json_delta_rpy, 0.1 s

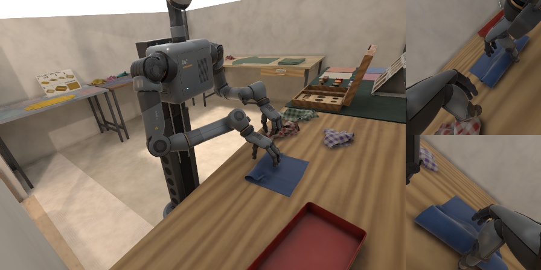R 469 -1 839, 14 0 -99, 99 1 14, 88, tips 17 -6 124, 28 99 125, 6 99 124, -17 99 121. L 414 175 876, 0 -1 -100, -95 32 -1, 22, tips 17 -28 124, 25 -66 124, 6 -66 125, -14 -67 121. Base. Camera 749 -716 1379, -58 66 -47, 78 61 -11

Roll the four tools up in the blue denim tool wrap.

{"right": {"position": {"x": -0.2, "y": -0.2, "z": -4.9}}}
